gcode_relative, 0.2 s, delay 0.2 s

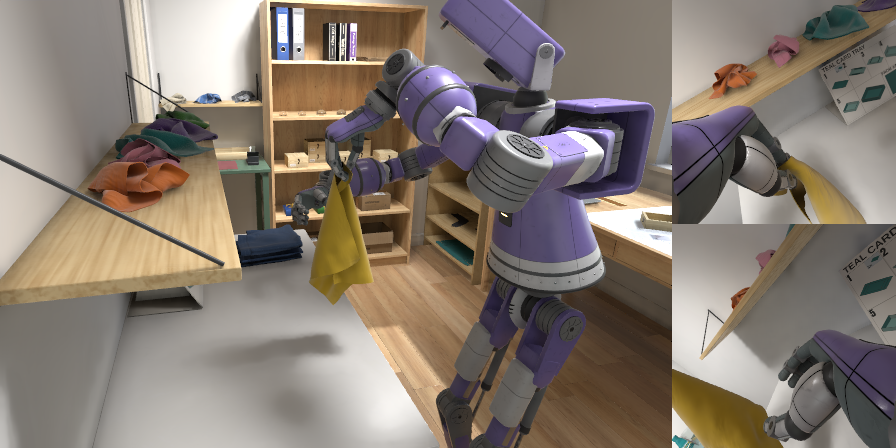R 449 -222 1071, -7 98 -17, 100 7 0, 46, tips 15 16 125, 21 77 125, 4 77 126, -13 78 122. L 455 25 1238, -1 -17 -99, -99 11 -1, 0, tips 15 -38 125, 21 -51 126, 5 -44 123, -13 -47 121. Base. Camera 725 930 1460, -26 -91 -33, -96 27 2

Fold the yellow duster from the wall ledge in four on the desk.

T1 G91 G1 X0.0 Y0.0 Z0.0 A0.0 B0.0 C0.0 S45.7
